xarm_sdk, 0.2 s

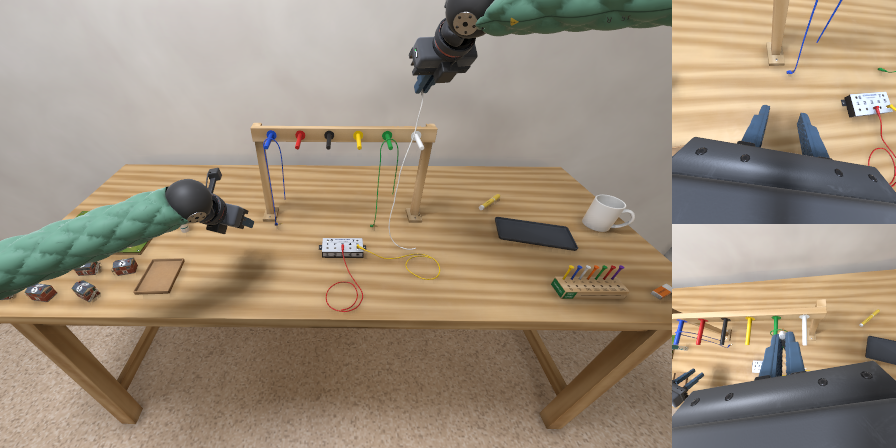R 891 -32 456, 63 24 -74, 37 -93 0, 7. L 736 385 138, 66 -9 -74, -13 -99 0, 40. Camera 147 19 644, 77 15 -62, 19 -98 0
right.set_servo_cartesian([891.5, -32.5, 456.1, 179.7, -42.2, 21.8])
right.set_gripper_position(53)
left.set_servo_cartesian([736.3, 384.6, 138.1, 179.7, -41.9, -7.4])
left.set_gripper_position(309)

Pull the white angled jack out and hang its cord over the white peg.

right.set_servo_cartesian([891.6, -32.1, 456.0, 179.7, -42.2, 21.8])
right.set_gripper_position(0)
left.set_servo_cartesian([736.2, 384.9, 138.1, 179.7, -41.9, -7.3])
